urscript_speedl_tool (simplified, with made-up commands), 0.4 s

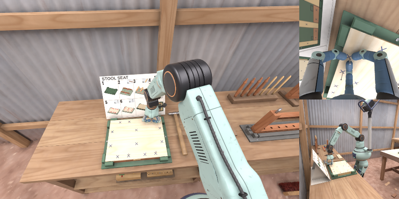R 13 744 480, 0 100 -1, -9 -1 -100, 14, tips 0 -15 131, 13 8 131, -13 8 131. Base. Head -5 48. Camera 1564, 0 74 67, 100 0 0

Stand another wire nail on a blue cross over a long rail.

speedl(in_tool([0.005, 0.004, -0.147, 0.00, 0.00, 0.02]), a=5)
rq_move(227)
set_thumb([0.000, -0.002, 0.002])
set_index([0.003, 0.001, 0.005])
set_middle([-0.003, 0.001, 0.006])
set_base([0.000, 0.000, 0.000])
set_head([0.00, 0.00])
